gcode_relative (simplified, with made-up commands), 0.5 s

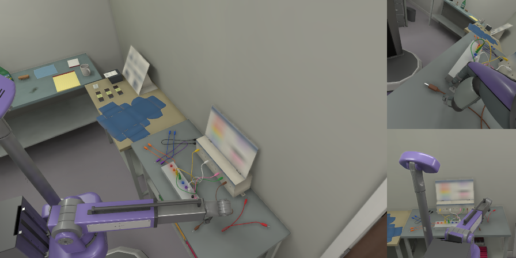R 624 -34 59, -15 -13 -98, -34 94 -7, 8, tips 16 28 122, 15 66 123, 6 36 86, -9 31 79, -18 32 70. Base. Camera 401 -661 1392, 21 68 -70, 95 -32 -3

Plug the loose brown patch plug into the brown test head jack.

G91 G1 X-4.6 Y-2.5 Z-9.3 A0.2 B2.3 C1.5 S8.5
